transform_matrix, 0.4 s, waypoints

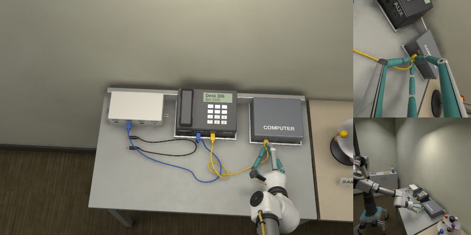R 735 -514 43, 82 20 -53, 46 -78 42, 9, tips 0 -9 200, 13 7 199, -8 5 200. Base. Camera 267 -347 1248, 38 12 -92, 29 -96 -1
matrix: 0.332 0.459 0.824 0.735 0.594 -0.780 0.195 -0.514 0.733 0.425 -0.532 0.043; gripper: 0.009; thumb: 0.000 -0.009 0.200; index: 0.013 0.007 0.199; middle: -0.008 0.005 0.200
base: 0.000 0.000 0.000

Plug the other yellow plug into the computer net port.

matrix: 0.332 0.460 0.824 0.745 0.594 -0.780 0.196 -0.511 0.733 0.425 -0.532 0.042; gripper: 0.000; thumb: 0.000 0.003 0.197; index: 0.013 0.007 0.200; middle: 0.005 -0.007 0.194
